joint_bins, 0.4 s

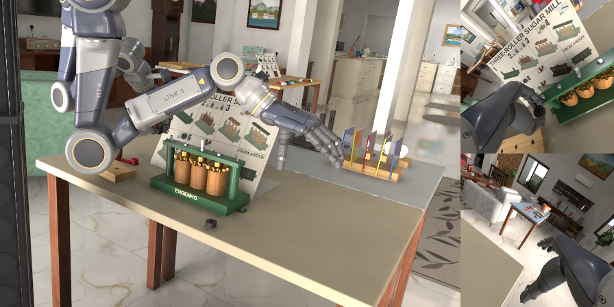R joints 25 3 -7 118 -19 -67 28, 462 -382 243, 31 -14 -94, 66 -68 32, 96, tips 15 -12 123, 21 106 124, 4 106 125, -13 107 122, -28 104 102. L joints -69 -9 9 126 -40 -115 78, 279 101 184, 0 0 -100, -81 -59 0, 19, tips 15 -29 124, 24 -62 126, 6 -64 125, -10 -43 56, -22 -42 51. Torso joints 692. Base. Camera 3 -998 479, 40 87 -30, 91 -39 10

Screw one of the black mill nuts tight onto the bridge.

128 128 128 128 128 128 128 255 128 128 128 128 128 128 128 128 128 128 128 128 128 128 128 189 150 108 115 124 133 107 11 128 128 128 128 128 128 128 128 128 128 128 128 128 128 128 128 128 128 128
